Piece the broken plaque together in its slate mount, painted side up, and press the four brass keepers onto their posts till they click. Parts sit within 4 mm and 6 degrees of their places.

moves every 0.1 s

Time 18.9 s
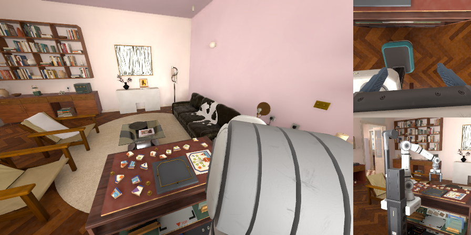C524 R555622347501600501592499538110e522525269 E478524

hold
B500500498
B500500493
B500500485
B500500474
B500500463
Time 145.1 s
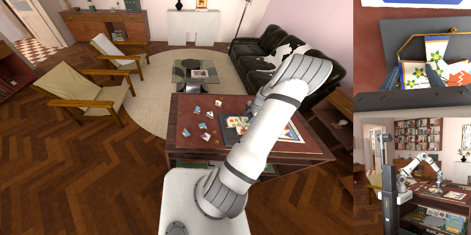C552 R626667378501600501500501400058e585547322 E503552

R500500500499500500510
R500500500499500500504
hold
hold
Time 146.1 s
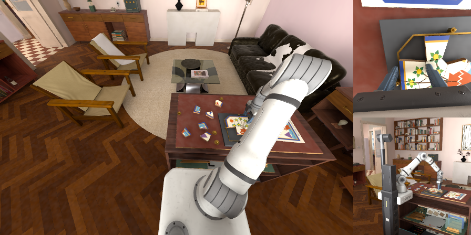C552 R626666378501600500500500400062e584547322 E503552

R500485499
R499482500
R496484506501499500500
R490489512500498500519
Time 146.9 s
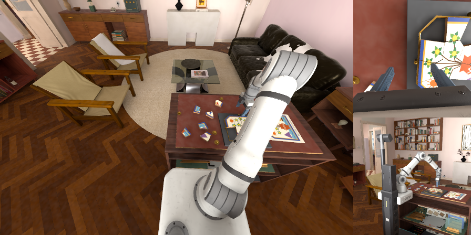C552 R615659392501600500508500400081e578546325 E503552

R469501539500494500500
R469504539500494500500
R469506539501494500500
R470509539501494500500
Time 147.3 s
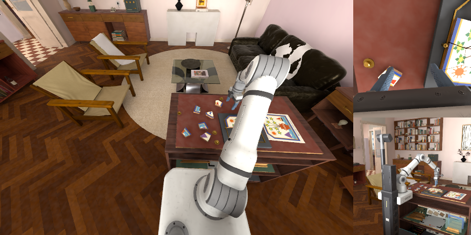C552 R602661409501600501516500401081e572552335 E503552

R471509537501495501500
R473509534500495501500
R480507526500496500500
R487505517
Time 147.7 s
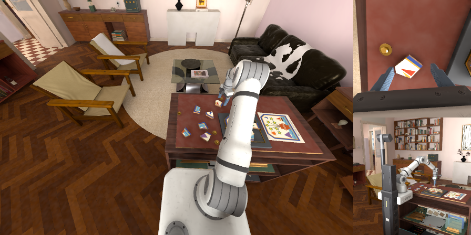C552 R592664421501600500523500403081e567561343 E503552

R494502508501499500500
hold
hold
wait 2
R500503500
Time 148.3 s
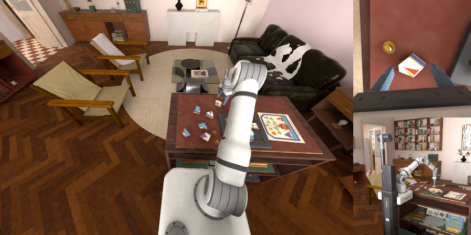C552 R591665423501600501523501403081e566562344 E503552

R500506500
R500510499
R500512499
R500512500
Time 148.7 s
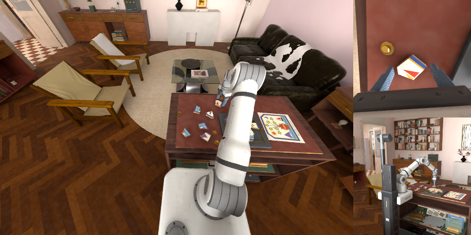C552 R591669423501600501523501403081e566564345 E503552

R500510500
R500507500
R500504500
R500501500
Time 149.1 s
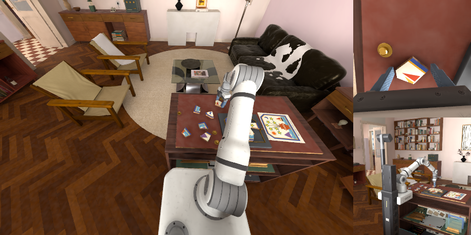C552 R591672423501600501523501403081e567566346 E503552

hold
R500499500500500500488
hold
R500500500
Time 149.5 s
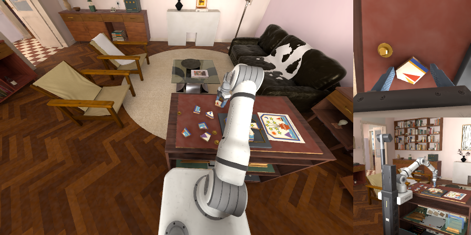C552 R591672423501600501523501403074e567566346 E503552

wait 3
R500500499500500500496
hold
hold
R500500500
hold
R500499500
R500496500
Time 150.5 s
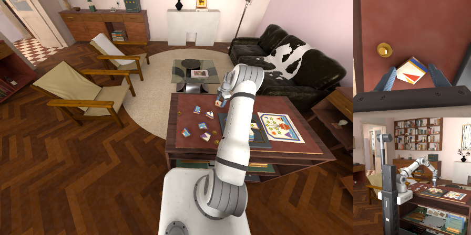C552 R591672423500600501523501403072e567566346 E503552

R500491500
R500485500
R500481499
R504478494500498500500
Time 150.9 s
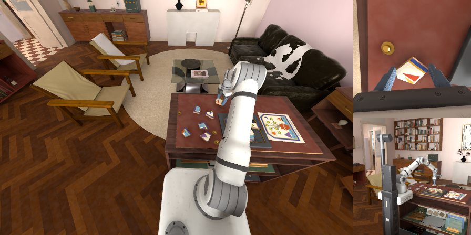C552 R591666422501600501523501403072e566563345 E503552

R509478486500497500500
R517482475500495500500
R523488465500493500500
R528494459500492500500
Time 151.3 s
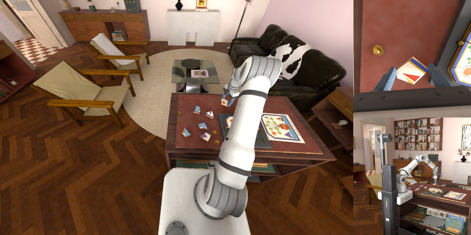C552 R599659411501600501532501405072e569554337 E503552

R529498456499491500500
R529499456499491500500
R529499456500491500500
R529499456500491500500
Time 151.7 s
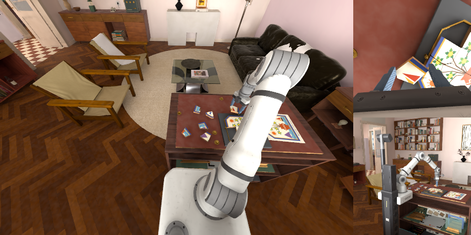C552 R611659393500600501544501410072e574546327 E503552

R529500455499491500500
R530501456499491500500
R530501456500492500500
R529502456500492500500
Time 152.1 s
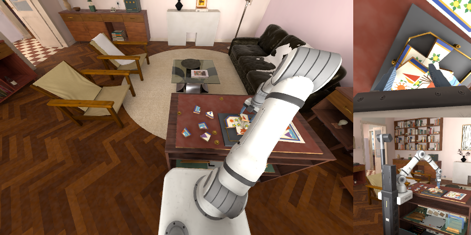C552 R624660374500600501555501416072e580541318 E503552

R529504456500491499500
R528505458499491499500
R526504461499492500500
R519503471499494500500
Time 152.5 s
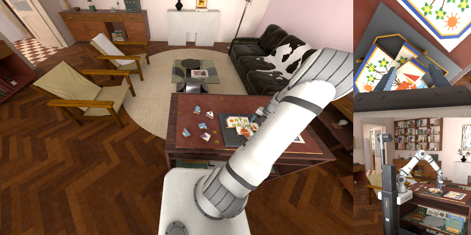C552 R635661357500600501565500424072e586539310 E503552

R513502481500496500500
R506501491
hold
hold
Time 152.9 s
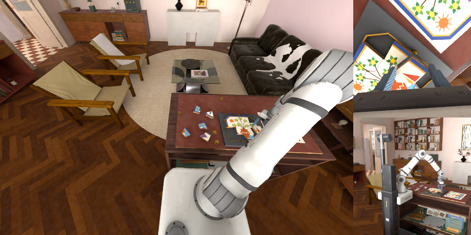C552 R637662353501600501567500425072e588539307 E503552

hold
hold
R500502500
R500504500
R501506500
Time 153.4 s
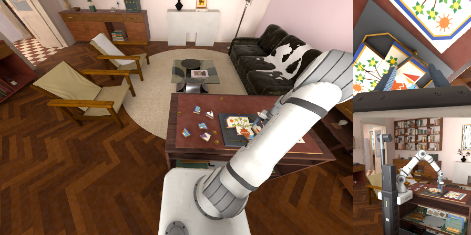C552 R637663353501600501566500425072e589539308 E503552

R500507500
R500506500
R499506501
R499505501
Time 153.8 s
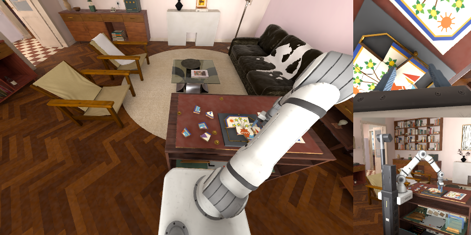C552 R637666354501600501566500425072e590540309 E503552

R499504501
R499503500
R500502500
R500501500
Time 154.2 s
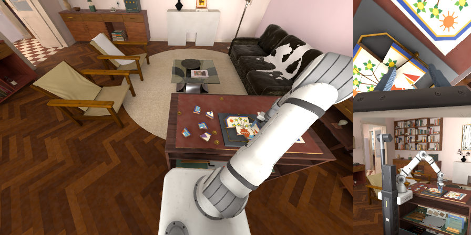C552 R637667354501600501566500425072e590541310 E503552

R500500500500500499510
R500500500500500499504
R500500500500500500500
hold
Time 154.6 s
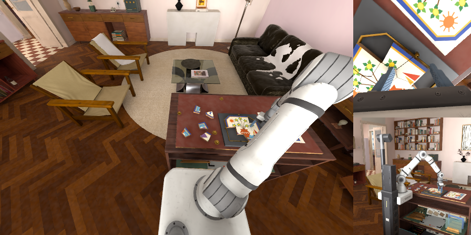C552 R637667354501600501566500425081e590541310 E503552

hold
hold
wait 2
R500496500
R500491500
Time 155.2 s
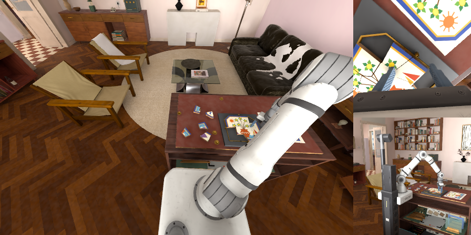C552 R637667354501600501566500425076e590541309 E503552

R500485500
R498482500
R492484499500504500500
R483489498500508500490
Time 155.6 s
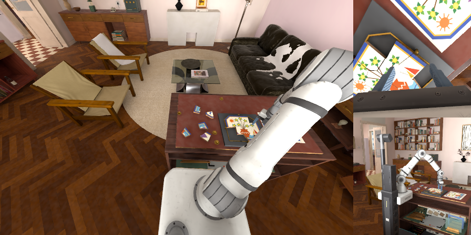C552 R636660354501600501565500424076e587537307 E503552

R469494498500515500500
R457498497500520500500
R448499496500524500500
R445500496500525500500
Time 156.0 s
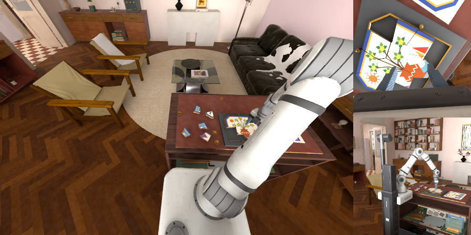C552 R619659353501600501542500409066e578532305 E503552

R445500496500525500500
R445500496500525501500
R445499495500525501500
R444500495500525501500
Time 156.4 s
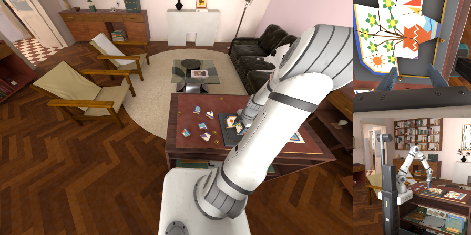C552 R596659351501600500507500400066e566526303 E503552

R444501496501525500500
R444503496500525501500
R445506496500525501500
R445509496500525501500
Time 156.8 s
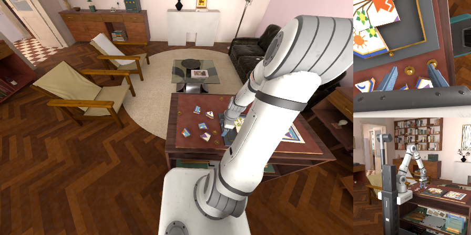C552 R572660350501600501472501404066e555523302 E503552

R447510496500525501500
R452510496500523501500
R463508498500518501500
R475505499500512501500
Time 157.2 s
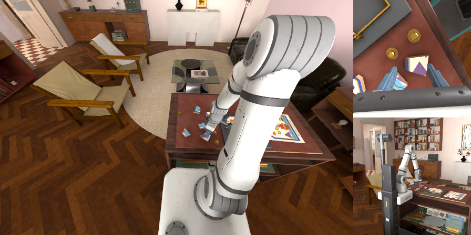C552 R553664348501600500443501418066e547524305 E503552

R488502500501507500500
hold
hold
hold
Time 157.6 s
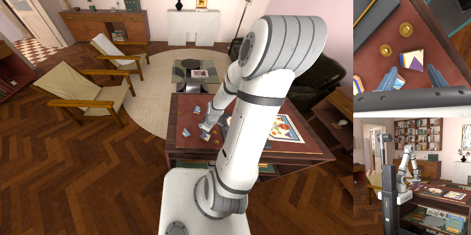C552 R550665348501600501438501421066e545524305 E503552

hold
R500503500
R500507500499500501500
R500511500
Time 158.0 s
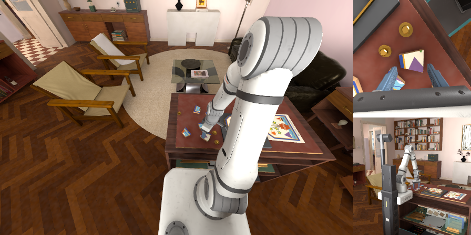C552 R550667348500600500438500421066e545524307 E503552

R500512500
R500511500
R500510500
R500507500
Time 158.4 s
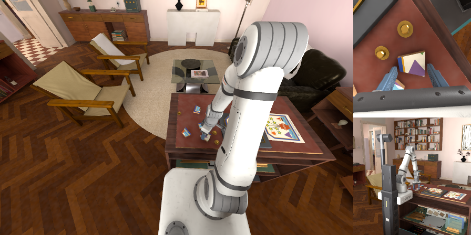C552 R550672348500600500438500421066e546527312 E503552

R500504500
R500502500
hold
hold
R500499500500499500488
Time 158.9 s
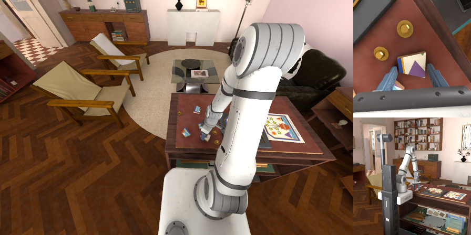C552 R550673348500600500438500421066e546528313 E503552

hold
hold
hold
hold
hold
